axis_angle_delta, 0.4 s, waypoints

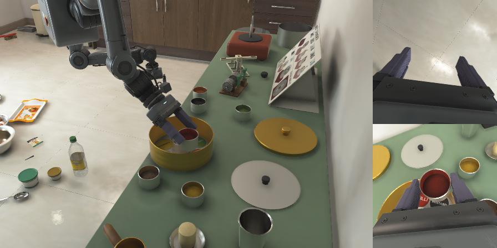R 140 -755 807, 39 -72 -58, -88 -48 0, 62. L 386 3 535, 5 -16 -99, -89 44 -12, 94. Base. Camera -236 -1408 1352, 41 72 -56, 87 -50 0

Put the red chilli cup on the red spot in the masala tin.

right position: 6.3 2.8 -0.7; rotation: -0.04 -0.03 1.00 6.9; gripper: 5.4
left position: 0.0 0.0 0.0
